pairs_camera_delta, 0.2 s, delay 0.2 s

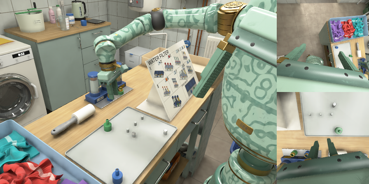R -107 11 888, 11 88 47, -38 47 -80, 29. L 124 30 262, -43 82 36, -51 -56 65, 110. Base. Camera 598, 3 -86 -51

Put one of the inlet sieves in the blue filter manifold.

R: position x=+15 y=+17 z=-14 rotation rx=+0.2 ry=-15.0 rz=-10.6 | L: position x=+0 y=+0 z=+0 | base forward=+0 left=+0 turn_left=+0.0
